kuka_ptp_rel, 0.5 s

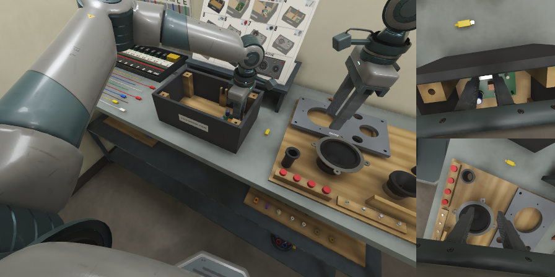R joints 109 36 -99 103 -75 89 -30, 591 -169 979, 0 0 -100, 100 9 0, 52. L joints 101 23 -111 93 100 -73 -33, 636 95 837, 0 0 -100, -99 17 0, 29. Torso joints 608. Base. Camera 128 26 1329, 60 22 -77, 34 -94 0

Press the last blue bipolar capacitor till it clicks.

L: PTP_REL {A1 0.07, A2 0.01, A3 0.03, A4 0.09, A5 -0.03, A6 -0.03, A7 0.07}
L: GRIP(43.7)
